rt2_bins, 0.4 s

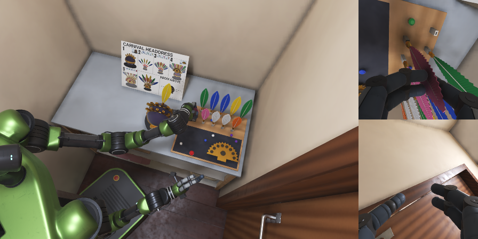R 481 -368 1068, 67 -24 70, -66 24 71, 40, tips 0 -29 146, 12 28 147, -12 28 147. L 750 -103 946, 52 -4 -85, 71 57 41, 0, tips 0 19 145, 12 4 133, -12 4 133. Base. Camera 314 -428 2022, 29 30 -91, 73 -69 0

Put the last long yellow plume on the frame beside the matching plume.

0 128 128 128 128 128 128 140 128 123 128 128 133 128 128 133 128 128 128 137 128 128 128 254 128 127 128 128 135 122 128 134 122 128 128 128
